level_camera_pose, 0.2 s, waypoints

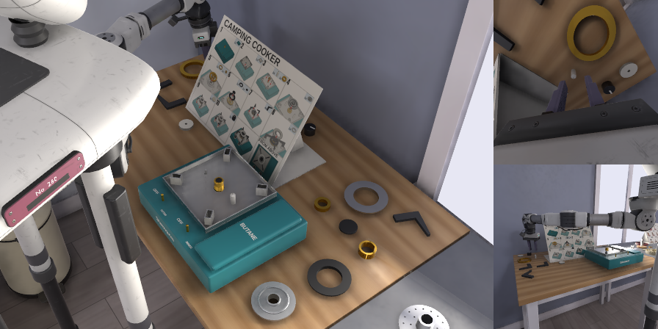R -121 1009 1515, 16 99 0, -1 0 100, 34. Base. Camera 1089, 0 70 72, 100 1 0
R470752629516599500499500600034 B500500500

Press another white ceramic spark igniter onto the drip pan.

R474757628520598501492500600034
